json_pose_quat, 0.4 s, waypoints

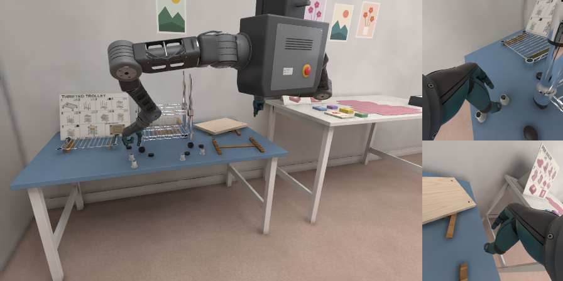R 428 -319 168, 6 2 -100, 56 -83 2, 25, tips 15 19 124, 15 75 126, 6 44 74, -10 40 66. L 466 477 93, 25 -9 -96, -33 -94 0, 25, tips 15 -19 125, 15 -74 126, 6 -44 75, -10 -40 66. Base. Camera -684 762 529, 78 -52 -34, -55 -84 2
{"right": {"position": [0.428, -0.319, 0.168], "rotation": [0.001, -0.956, -0.291, -0.029], "gripper": 0.025, "thumb": [0.015, 0.019, 0.124], "index": [0.015, 0.075, 0.126], "middle": [0.006, 0.044, 0.074], "ring": [-0.010, 0.040, 0.066]}, "left": {"position": [0.466, 0.477, 0.093], "rotation": [0.024, 0.977, -0.166, 0.131], "gripper": 0.025, "thumb": [0.015, -0.019, 0.125], "index": [0.015, -0.074, 0.126], "middle": [0.006, -0.044, 0.075], "ring": [-0.010, -0.040, 0.066]}, "base": [0.000, 0.000, 0.000]}

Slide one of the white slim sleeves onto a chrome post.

{"right": {"position": [0.428, -0.319, 0.169], "middle": [0.006, 0.044, 0.073], "ring": [-0.010, 0.040, 0.065]}, "left": {"position": [0.489, 0.482, 0.024], "rotation": [0.024, 0.977, -0.161, 0.138], "ring": [-0.010, -0.040, 0.067]}}
